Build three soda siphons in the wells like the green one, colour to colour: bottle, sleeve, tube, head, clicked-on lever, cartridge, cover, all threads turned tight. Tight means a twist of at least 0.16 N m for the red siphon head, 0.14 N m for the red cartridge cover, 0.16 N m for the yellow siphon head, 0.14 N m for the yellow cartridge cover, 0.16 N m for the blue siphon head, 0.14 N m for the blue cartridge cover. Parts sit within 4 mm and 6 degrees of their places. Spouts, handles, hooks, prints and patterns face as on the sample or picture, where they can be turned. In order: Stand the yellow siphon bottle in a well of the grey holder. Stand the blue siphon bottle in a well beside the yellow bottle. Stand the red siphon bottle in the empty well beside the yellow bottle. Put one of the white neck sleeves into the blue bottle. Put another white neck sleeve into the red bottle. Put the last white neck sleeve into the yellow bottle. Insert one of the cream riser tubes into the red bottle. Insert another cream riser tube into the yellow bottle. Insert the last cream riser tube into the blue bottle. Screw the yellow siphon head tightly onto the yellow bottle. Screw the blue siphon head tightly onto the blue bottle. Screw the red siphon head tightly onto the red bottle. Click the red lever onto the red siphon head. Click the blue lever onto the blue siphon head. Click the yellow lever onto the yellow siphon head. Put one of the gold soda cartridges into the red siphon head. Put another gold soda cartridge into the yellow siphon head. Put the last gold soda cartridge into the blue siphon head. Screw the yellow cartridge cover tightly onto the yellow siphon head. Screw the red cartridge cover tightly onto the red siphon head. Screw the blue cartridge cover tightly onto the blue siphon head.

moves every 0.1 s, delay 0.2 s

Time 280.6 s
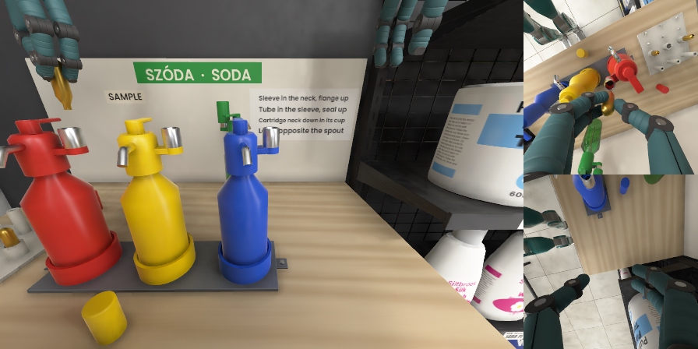C522 R545481324500600500518500598059t500461645i512538647m488537647e599440274 L427486322500600500411500546008t500512645i512489645m488485647e389425258

hold
L500501500
L499508497
L498515496
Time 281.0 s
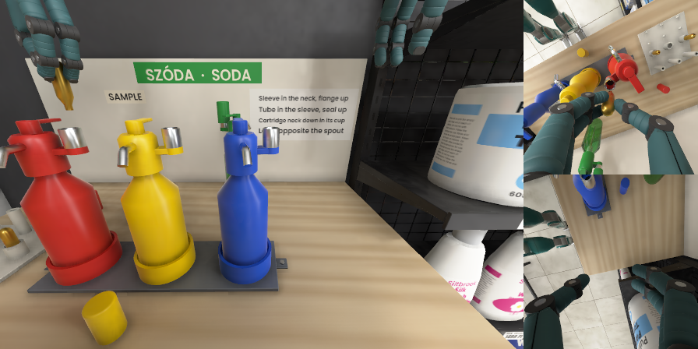C522 R545481324500600500518500598059t500461645i512538647m488537647e599440274 L427486322500600500411500546008t500512645i512489645m488485646e388426258

L498517497
L499515498
L500514499
L500515500
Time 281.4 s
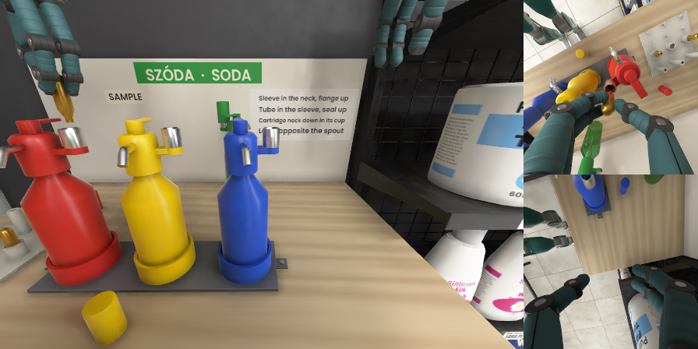C522 R545481324500600500518500598059t500461645i512538647m488537647e599440274 L426492321500600500411500546008t500512645i512489645m488485646e387428258

L499514500
L499511500
L500507500
L501504500
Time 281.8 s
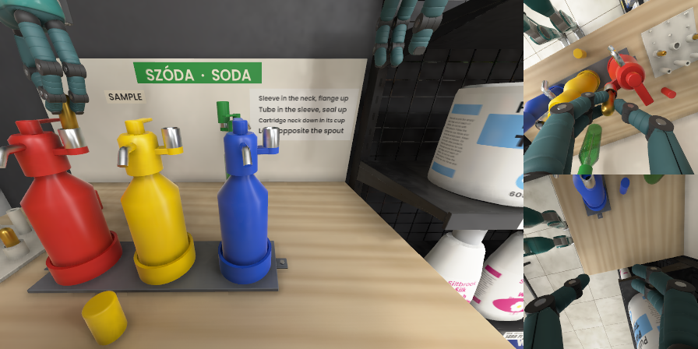C522 R545481324500600500518500598059t500461645i512538647m488537647e599440274 L426498321500600500411500546007t500512645i512489645m488485646e386430258

hold
hold
L500500500
hold
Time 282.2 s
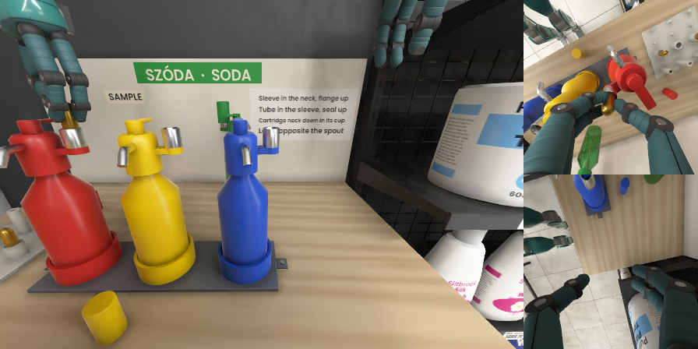C522 R545481324500600500518500598059t500461645i512538647m488537647e599440274 L426500321500600500411500546008t500512645i512489645m488486646e386430258

Lt500496498i500501500m500508497
Lt500499499m500503499
Lt500501500i500499500m500499500
Lt500502500i500498500m500498500
Lt500503500i500496500m500496500
Lt500504500i500495500m500496500
Lt500507500i500492501m500494500
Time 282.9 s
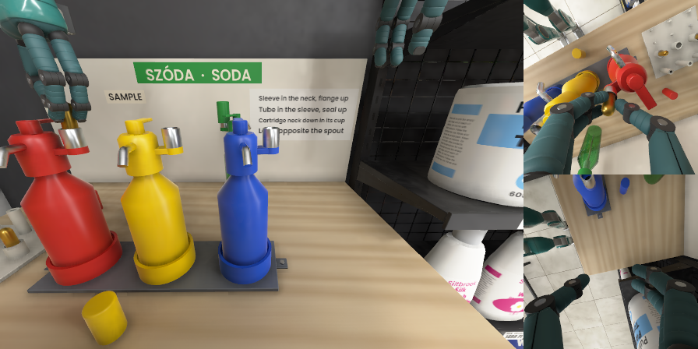C522 R545481324500600500518500598059t500461645i512538647m488537647e599441274 L426500321500600500411500546012t500515645i512488645m488483647e386430258

Li500493501m500496500
Lt500505501i500494501
hold
hold
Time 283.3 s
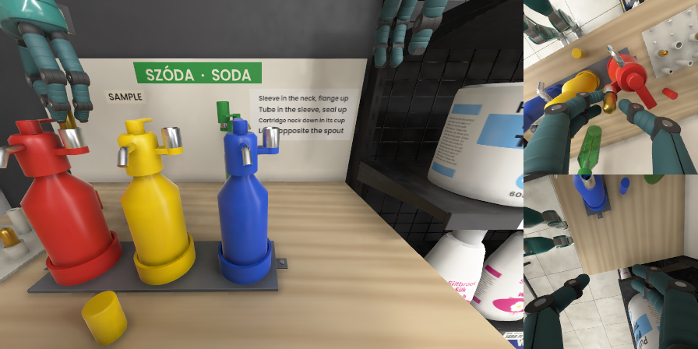C522 R545481324500600500518500598059t500461645i512538647m488537647e599440274 L426500321500600500411500546025t500522645i512480646m488478647e386430258

hold
L500490500
L499480500
L498474501
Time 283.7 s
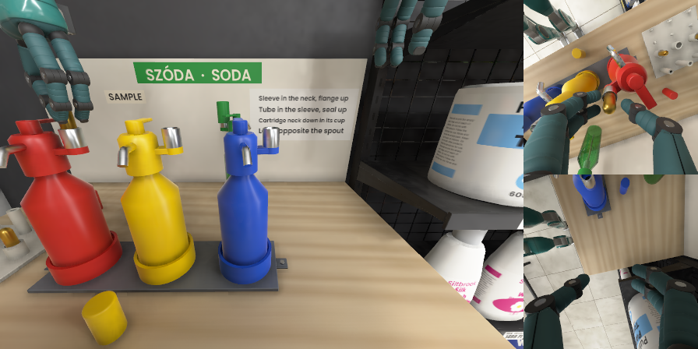C522 R545481324500600500518500598059t500461645i512538647m488537647e599440274 L426498321500600500411500546027t500523646i512479646m488478647e386430258

L493475501t500502500i500497500m500498500
L481482501e496494491
L467492501i500498500
L455501501
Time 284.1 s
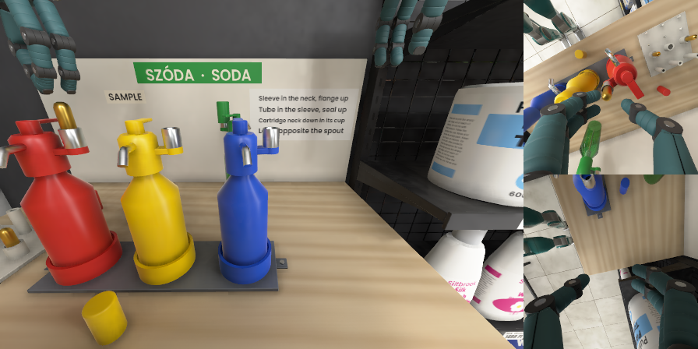C522 R546482324500600500518500598059t500461645i512538647m488537647e598441274 L422488321500600500411500546030t500524646i512477646m488477647e386427256

L447510501
L444515502
L446520502
L451528501
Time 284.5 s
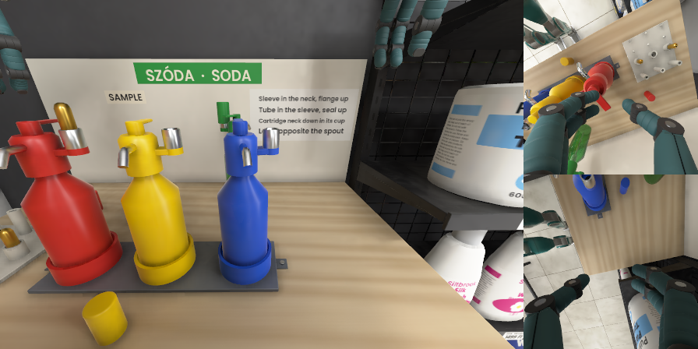C522 R545482324500600500518500598059t500461645i512538647m488537647e599441274 L401491322501600500411501546031t500525646i512476646m488476647e379431250

L456536501
L464544501e494514501
L472549501
L480552501
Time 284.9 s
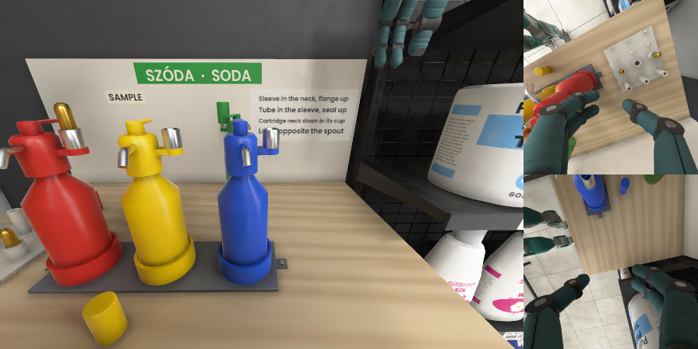C522 R545481324500600500518500598059t500461645i512538647m488537647e599441274 L382506322500600499411501546031t500525646i512476646m488476647e375438249

L485554500
L490555500501501500500
L494552500
L496542500
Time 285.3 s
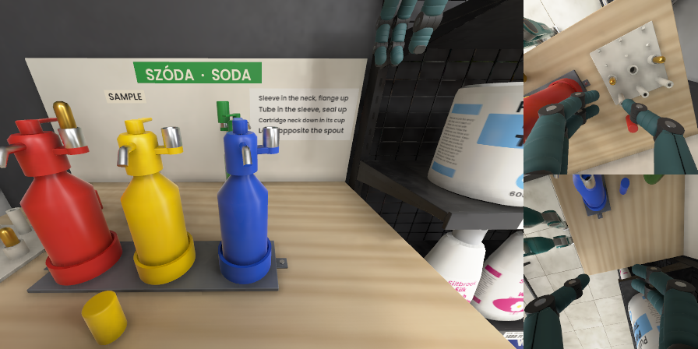C522 R545481324500600500518500598059t500461645i512538647m488537647e599440274 L375529323500600500412501547031t500525646i512476646m488476647e374446252

L499529500
L500516500
L500507500
hold
